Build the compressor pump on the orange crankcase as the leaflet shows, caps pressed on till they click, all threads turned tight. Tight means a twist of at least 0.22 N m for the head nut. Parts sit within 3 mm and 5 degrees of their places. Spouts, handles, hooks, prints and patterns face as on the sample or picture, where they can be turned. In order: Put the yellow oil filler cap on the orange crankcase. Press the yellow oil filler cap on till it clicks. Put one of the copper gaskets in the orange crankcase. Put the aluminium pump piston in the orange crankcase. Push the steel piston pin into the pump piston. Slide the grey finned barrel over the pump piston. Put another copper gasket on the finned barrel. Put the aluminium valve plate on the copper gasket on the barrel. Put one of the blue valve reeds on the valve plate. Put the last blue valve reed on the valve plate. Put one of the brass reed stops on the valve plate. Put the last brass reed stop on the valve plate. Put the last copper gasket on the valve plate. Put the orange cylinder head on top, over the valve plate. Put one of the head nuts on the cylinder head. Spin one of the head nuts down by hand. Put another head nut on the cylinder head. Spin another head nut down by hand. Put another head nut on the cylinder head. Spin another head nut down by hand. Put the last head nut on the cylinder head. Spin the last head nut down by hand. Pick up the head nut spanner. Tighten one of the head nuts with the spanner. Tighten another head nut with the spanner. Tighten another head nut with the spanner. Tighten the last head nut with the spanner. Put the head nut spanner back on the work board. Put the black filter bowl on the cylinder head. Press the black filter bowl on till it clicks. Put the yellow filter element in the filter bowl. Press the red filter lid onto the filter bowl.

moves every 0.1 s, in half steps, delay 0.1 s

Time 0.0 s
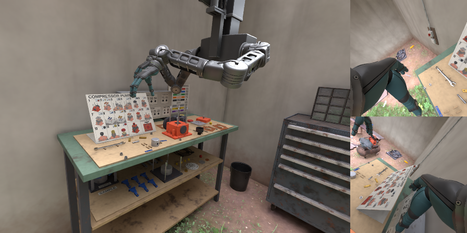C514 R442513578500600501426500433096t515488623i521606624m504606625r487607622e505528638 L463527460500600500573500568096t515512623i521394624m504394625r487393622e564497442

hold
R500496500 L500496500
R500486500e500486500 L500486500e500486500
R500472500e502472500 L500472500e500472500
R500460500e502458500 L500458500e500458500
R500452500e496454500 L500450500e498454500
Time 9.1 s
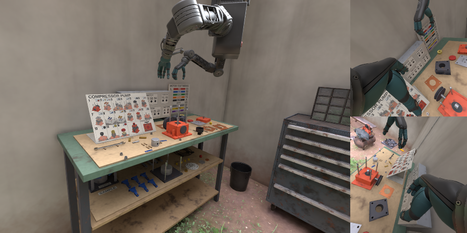C514 R509508621506600504415507448058t515511625i521584625m504584625r488585622e601485675 L483506544500600500539500408096t515512623i521394624m504394625r487393622e509447433

R490494496
hold
R498500500
hold
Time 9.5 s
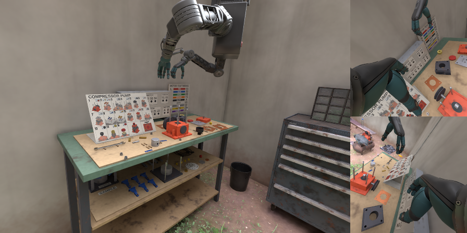C514 R507506620500600500415501447060t515510624i521584626m504585625r488585622e602485675 L483506544500600500539500408096t515512623i521394624m504394625r487393622e509447433

hold
Li499500500m500507500r500502500
Li497500500m500533494r500520501
Li495500500m501555473r501551487
Li495500500m502550457r502562457
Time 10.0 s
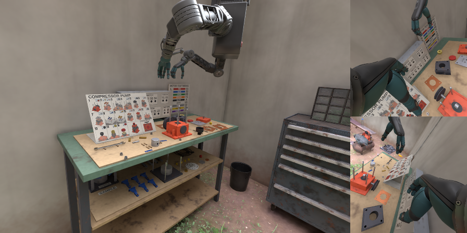C514 R507506620501600500415501447060t515510624i521584626m504585625r488585622e601485675 L483506544500600500539500408091t515512623i519394624m504417622r488407623e509447433

Lm502527461r502541448
Lr502514463
Lm500503492r501501484
Lm500500495r500500494
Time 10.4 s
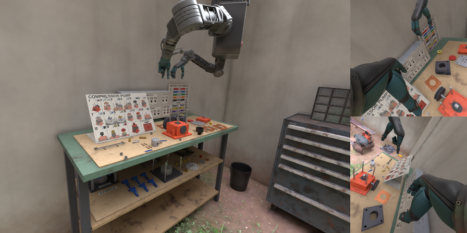C514 R507506620501600500415501447060t515510624i521584626m504585625r488585622e601485675 L483506544500600500539500408072t515512623i515395624m506456579r490460570e509447433

Lm500500496
B498496495
B492487480
B485475461
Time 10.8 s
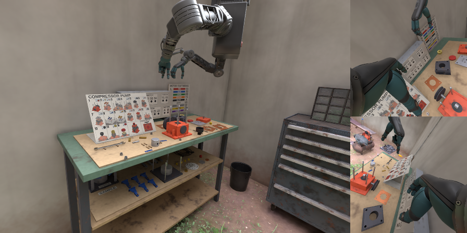C514 R507506621500600500415501447060t515510624i521584626m504585625r488585622e602485675 L483506544500600500538500408072t515512623i515395624m506456575r490460566e509447433

B479463445
B478456437
B480455436
R500500500 B484460443
